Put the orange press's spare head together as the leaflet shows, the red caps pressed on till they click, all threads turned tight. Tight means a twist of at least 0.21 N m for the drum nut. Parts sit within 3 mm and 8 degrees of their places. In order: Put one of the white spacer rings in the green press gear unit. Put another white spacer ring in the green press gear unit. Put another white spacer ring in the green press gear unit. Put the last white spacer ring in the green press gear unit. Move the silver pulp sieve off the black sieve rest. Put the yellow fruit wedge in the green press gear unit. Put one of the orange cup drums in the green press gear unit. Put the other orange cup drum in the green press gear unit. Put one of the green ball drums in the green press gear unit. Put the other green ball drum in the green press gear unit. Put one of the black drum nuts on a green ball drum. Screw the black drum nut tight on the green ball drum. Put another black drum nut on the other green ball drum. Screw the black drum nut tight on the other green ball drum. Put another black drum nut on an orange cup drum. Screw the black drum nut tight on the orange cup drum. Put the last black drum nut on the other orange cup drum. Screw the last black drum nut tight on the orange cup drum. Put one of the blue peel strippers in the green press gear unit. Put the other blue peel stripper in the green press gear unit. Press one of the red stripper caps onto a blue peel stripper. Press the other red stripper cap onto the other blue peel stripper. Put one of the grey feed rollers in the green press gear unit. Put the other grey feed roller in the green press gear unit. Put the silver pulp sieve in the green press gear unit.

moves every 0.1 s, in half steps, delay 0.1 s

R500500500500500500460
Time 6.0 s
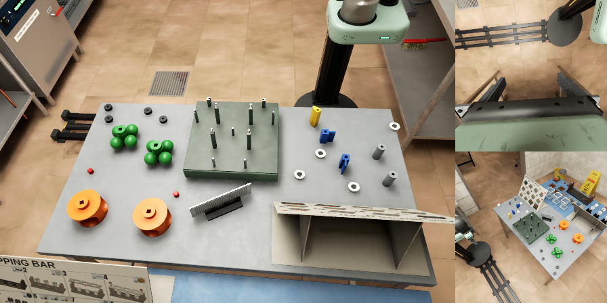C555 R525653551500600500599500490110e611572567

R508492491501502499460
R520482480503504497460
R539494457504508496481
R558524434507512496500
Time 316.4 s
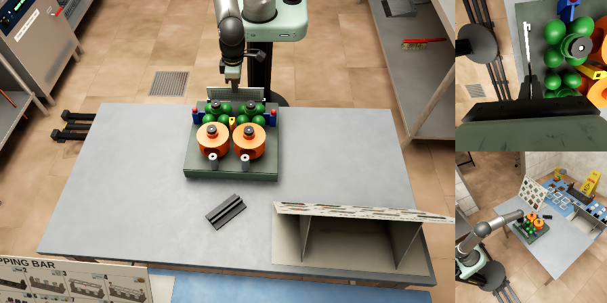C555 R493692449500600500490500401003e484593529

R500518500
R500534500
R501534499
R501526501
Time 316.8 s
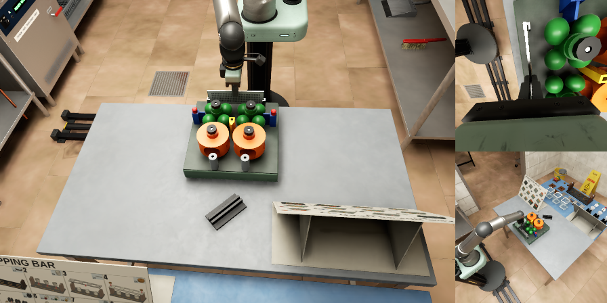C555 R493697449500600500490500401003e483594528

R500514503
R500504500
hold
hold
R500500500500500500525
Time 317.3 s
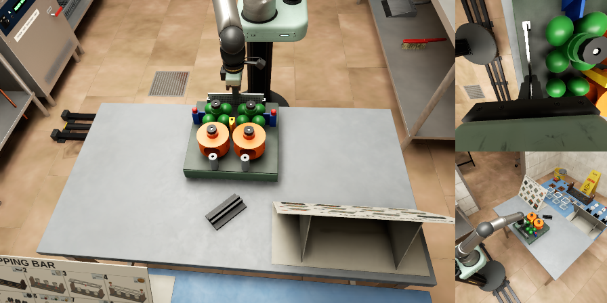C555 R493699449500600500490500401003e483595527

hold
hold
hold
hold
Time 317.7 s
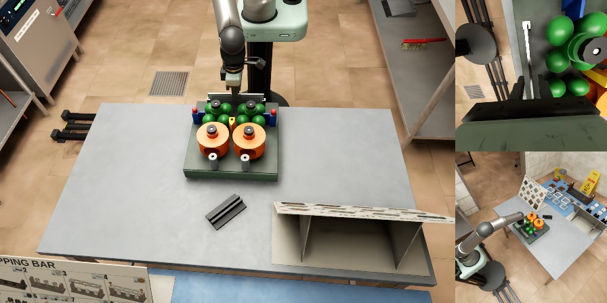C555 R493699449500600500490500401028e483595527

hold
hold
R500478500e496496507
R500454500500500500532
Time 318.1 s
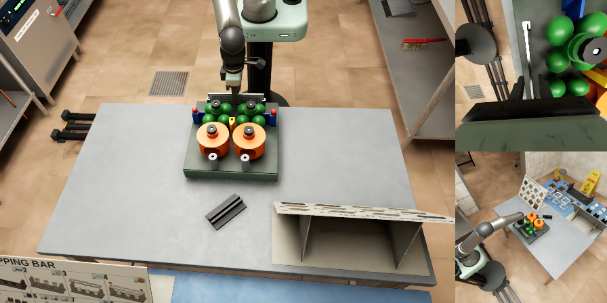C555 R494699449500600500490500401028e483595527

R499434507
R502422513
R503420525
R505426538e515460554
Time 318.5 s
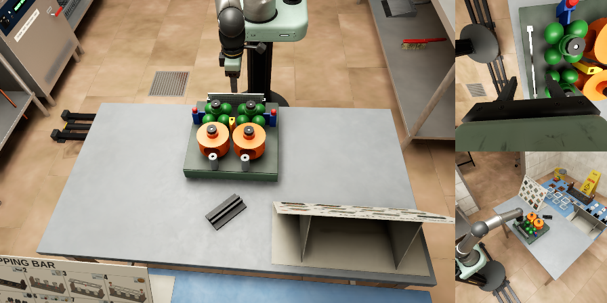C555 R494681452500600500490500401060e486587535

R505442541
R502458533
R503478517
R500494506
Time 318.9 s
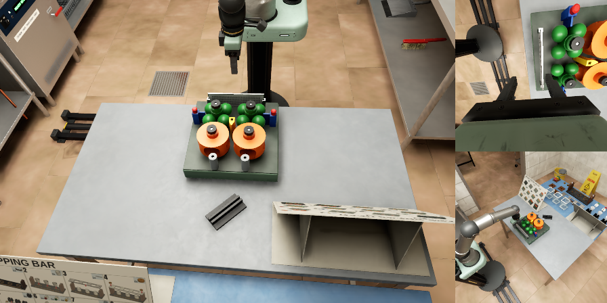C555 R495672459500600500490500401060e489581544

hold
hold
hold
hold
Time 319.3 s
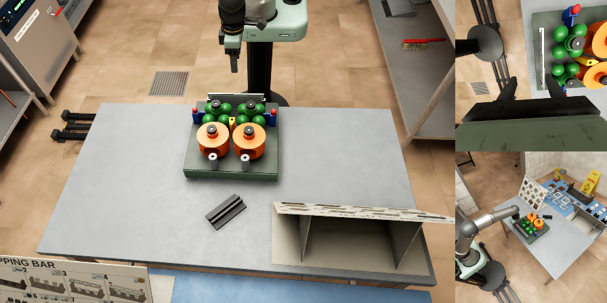C555 R495672459500600500490500401060e489581544

hold
hold
hold
hold
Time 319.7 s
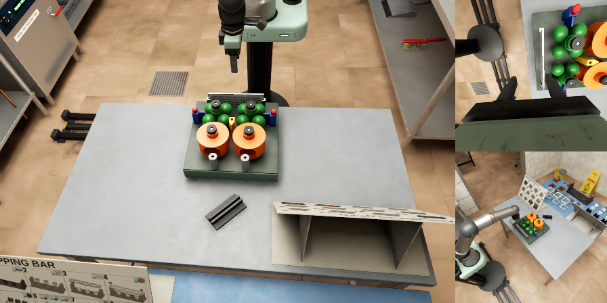C555 R495672459500600500490500401060e489581544

hold
hold
hold
hold
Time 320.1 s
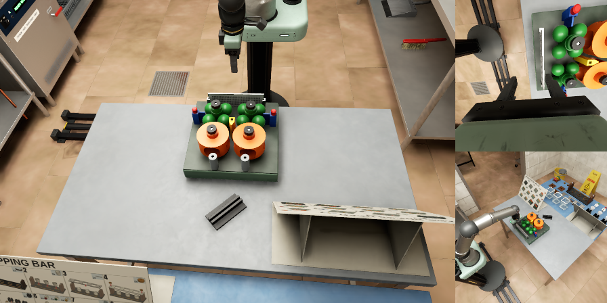C555 R495672459500600500490500401060e489581544

done
